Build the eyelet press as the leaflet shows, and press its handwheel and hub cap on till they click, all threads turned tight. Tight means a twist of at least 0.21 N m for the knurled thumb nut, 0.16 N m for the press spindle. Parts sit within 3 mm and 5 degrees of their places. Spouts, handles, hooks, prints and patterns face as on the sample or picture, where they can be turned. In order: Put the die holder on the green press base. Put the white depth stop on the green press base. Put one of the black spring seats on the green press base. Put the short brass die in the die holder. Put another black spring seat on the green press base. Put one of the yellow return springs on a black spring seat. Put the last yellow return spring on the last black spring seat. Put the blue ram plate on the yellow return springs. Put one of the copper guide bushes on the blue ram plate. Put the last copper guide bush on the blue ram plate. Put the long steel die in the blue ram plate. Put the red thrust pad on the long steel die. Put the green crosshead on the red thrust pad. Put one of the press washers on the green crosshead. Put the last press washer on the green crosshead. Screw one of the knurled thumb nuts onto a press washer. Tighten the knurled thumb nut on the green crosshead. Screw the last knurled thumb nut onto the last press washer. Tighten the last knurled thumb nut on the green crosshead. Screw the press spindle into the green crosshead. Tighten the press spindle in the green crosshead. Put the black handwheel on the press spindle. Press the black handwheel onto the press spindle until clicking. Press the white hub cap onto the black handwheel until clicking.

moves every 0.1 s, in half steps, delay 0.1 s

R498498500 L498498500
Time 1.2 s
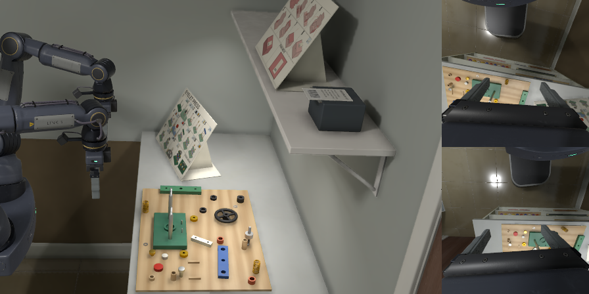C528 R429717586500600500480500598110e362651545 L418718674500600500480500598110e343650692

B504501499
B513502497
R500500500 L500500500 B527505493
B540507490
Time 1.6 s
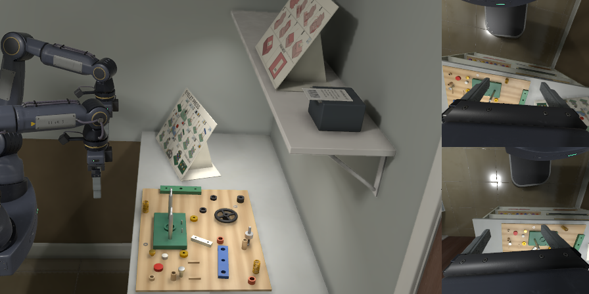C528 R431716586500600500481500598110e364651546 L421717675500600500481500598110e345650693

B551509487
B558510485
B562511483
B565512483
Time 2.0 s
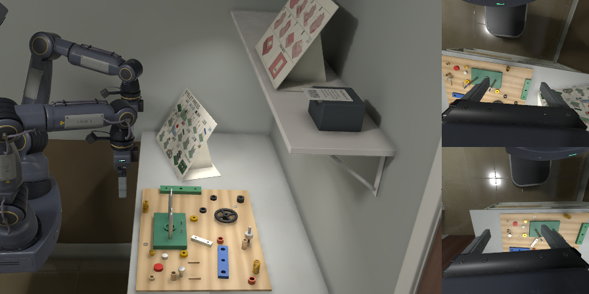C528 R451717590500600500484500599110e380651552 L444718679500600500484500599110e366650699

B563512484
B559511485
B551509486
B540507489
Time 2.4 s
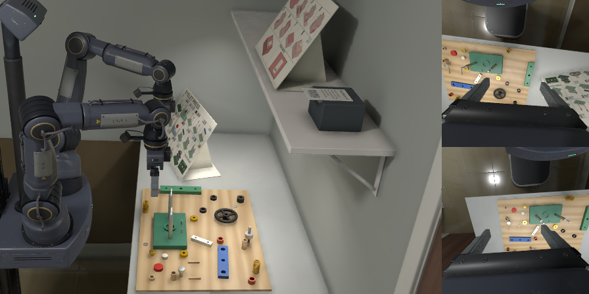C528 R476717594500600500489500599110e405651560 L473718683499600500489500599110e399650708

B527505493
B513502497
hold
hold
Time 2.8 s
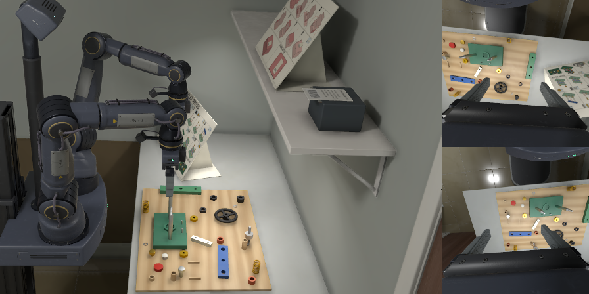C528 R482716594500600500491500600110e411651561 L481718683500600500491500600110e407650710

hold
hold
hold
hold
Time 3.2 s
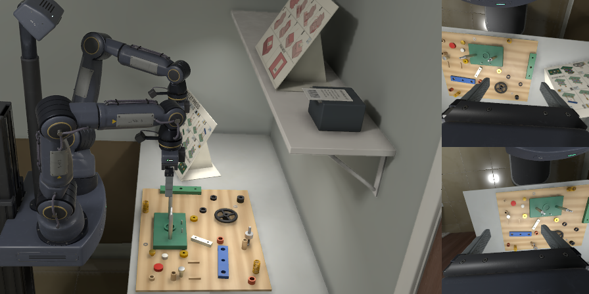C528 R482717594500600500491500600110e411651561 L481718683500600500491500600110e407650709

hold
R504494493500510500500 L507492502500494498500
R513494484500520500460 L520490505500488498500
R526516473500528500460 L542506510501482498500
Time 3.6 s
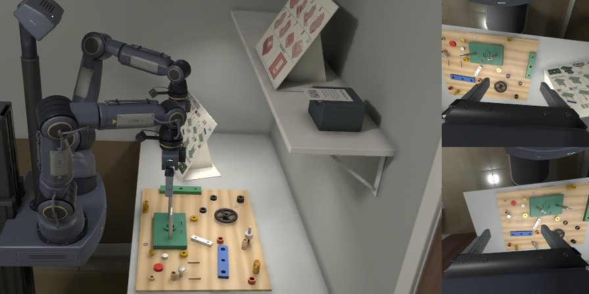C528 R483716593500600500495500600110e411651561 L482717684501600500488500599110e408650709

R534544464500532500460 L562528515501480498500
R541572457500536500500 L577550520501478498500
R539584459500534498460 L581560519500478498460
R528586466500534498460 L581564519501480496460
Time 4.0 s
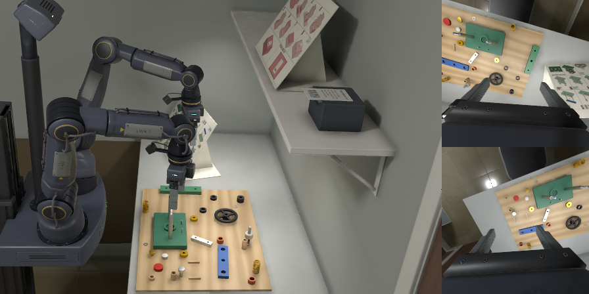C528 R490727586499600500519500598082e417652561 L495724687501600501474500597110e417652706

R519576477500532498460 L577566520501480496460
R509562485500530498464 L577570520501478496500
R505542495500524500500 L577572520501478496500
R500520500500514500500 L575572518501480496460
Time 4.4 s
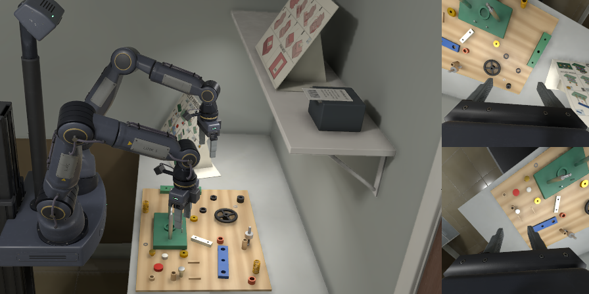C528 R494742581500600500540500592045e423654561 L512738690503600502459500591089e433659702

L573574519501480496464
L572578517501480496500
L568576518503480495500
L568580516503478495500
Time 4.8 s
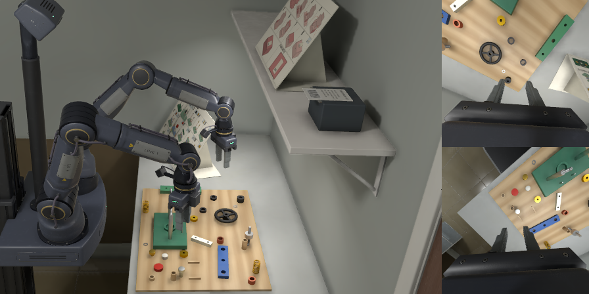C528 R494743581500600500543500590034e425654562 L527754694505600503447500585045e448670699

L564582515501478496500
L561586513501480498500
L555586515501480498500
L544586511503478497500
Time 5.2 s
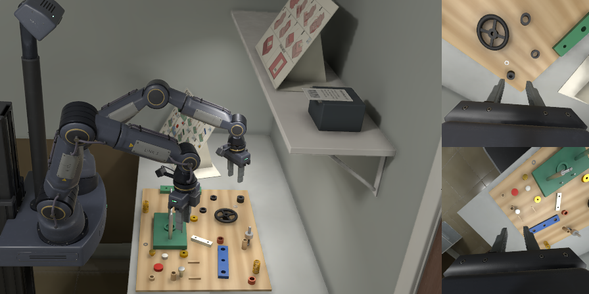C528 R494743581500600500543500590034e425654562 L541771697505600505435500576045e461686697

L531574509503480495500
L517556504501482496500
L507542504501486498500
L502520501501492498500
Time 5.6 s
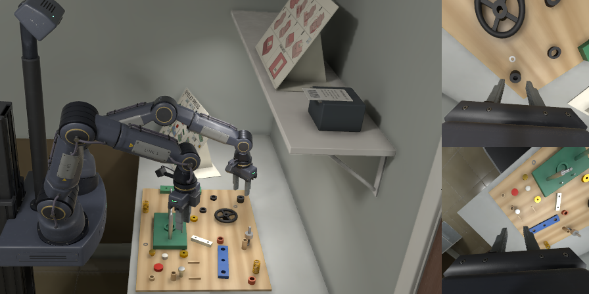C528 R494743581500600500543500590034e424654562 L547786698506600507425500566045e468701694

hold
L498498499
hold
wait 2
L496498501
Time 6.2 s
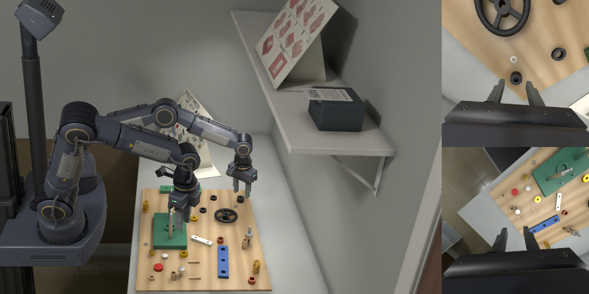C528 R494743581500600500543500590034e425654562 L547788698507599508423500564045e469702694

R496498501
L496496501
hold
hold
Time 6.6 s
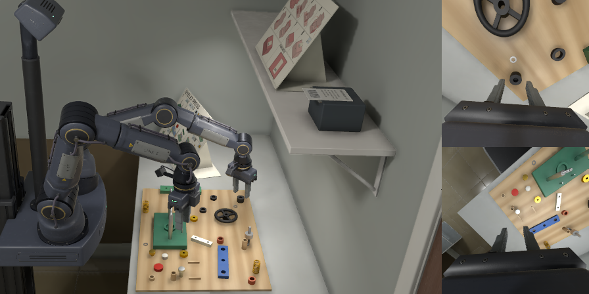C528 R494743581500600500543500590034e424654562 L547787699507599508423500564045e469702694

R498498500
L498504500
L496512501
L496520501
L496524501
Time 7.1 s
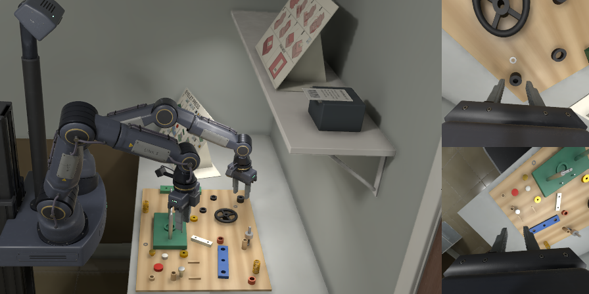C528 R494743581500600500543500590034e424654562 L547789699507599508423500564045e469702694

L496520501500500500478
L496512501
L498504500
hold
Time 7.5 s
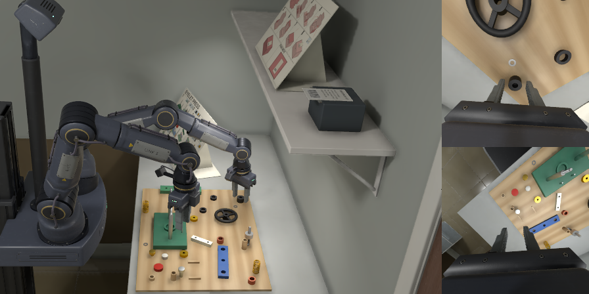C528 R494743581500600500543500590034e424654562 L547793699507599508423500564038e470704694

hold
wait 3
L498490500
L497478497500498500500
L495466481500496500500
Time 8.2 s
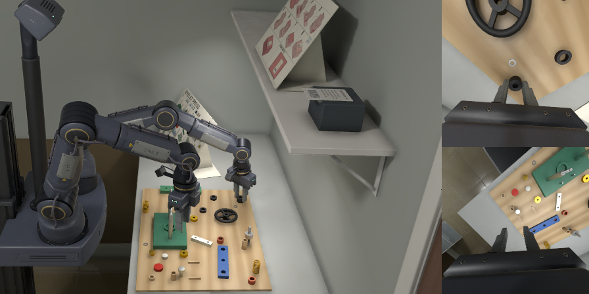C528 R494743581500600500543500590034e424654562 L547793699507599508423500564028e470704694

L488460462500492500500
L479456433500490500500
L468456413500488500500
L458460401500488500500
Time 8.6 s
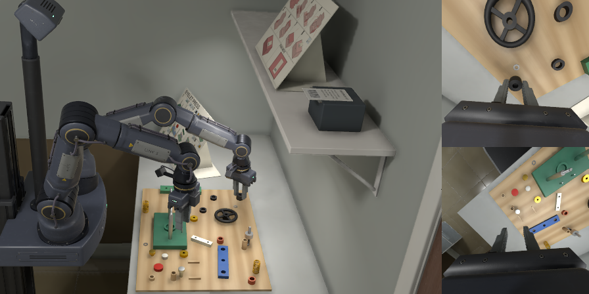C528 R494743581500600500543500590034e424654562 L545785691506599509420500560028e468698690

L448464402500488500500
L441468408498490500500
L434472410498490500500
L425476416500490502500
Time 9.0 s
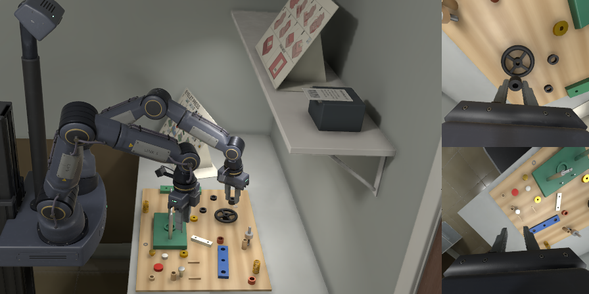C528 R494743581500600500543500590034e424654562 L535778671506599509416500554028e461687679

L418478422500490500500
L411482428500490500500
L405486433500488500500
L401492443500490502500
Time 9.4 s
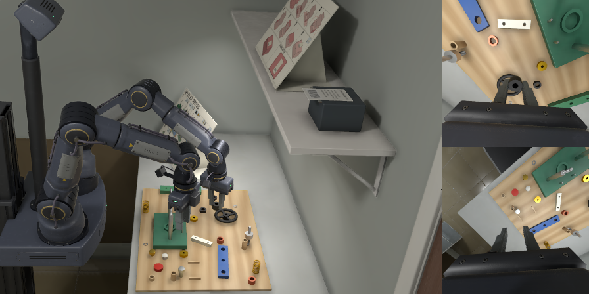C528 R494743581500600500543500590034e424654562 L517774653505599510412500547028e449673669

L394496449498492500500
L393504459
L391514468500498500500
L404528479
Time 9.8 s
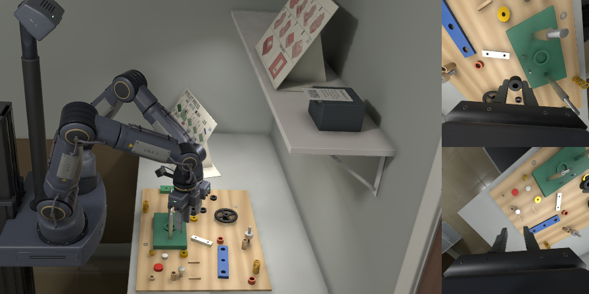C528 R494743581500600500543500590034e425654562 L498774644505599509409501542028e440666665

L420540487
L449542494
L473536501
L492522502
